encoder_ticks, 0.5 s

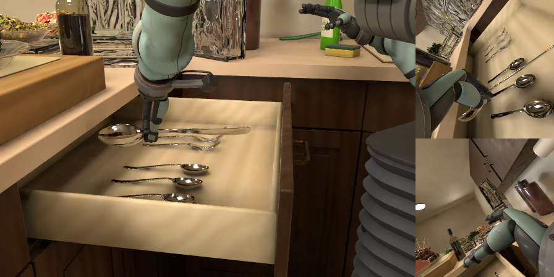R joints 20 12 -12 131 59 -39 62, 455 -27 305, 15 99 3, 92 -15 37, 81, tips 13 -10 103, 18 89 104, 3 90 105. L joints 16 125 -48 124 22 -3 76, 387 455 121, 6 11 -99, -94 34 -2, 0, tips 10 -38 102, 17 -41 105, 3 -42 104. Torso joints 193. Camera -248 775 370, 77 -54 -34, -57 -82 0
2272,2184,1915,3542,2719,1599,2756,81,13,-10,103,18,89,104,3,90,105,2230,3472,1503,3456,2299,2019,2907,0,10,-38,102,17,-41,105,3,-42,104,193

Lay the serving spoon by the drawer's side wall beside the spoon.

2272,2184,1916,3542,2719,1599,2757,81,13,-10,103,18,89,104,3,90,105,2227,3414,1369,3346,2108,2264,2678,0,15,-52,96,16,-29,99,4,-39,102,193
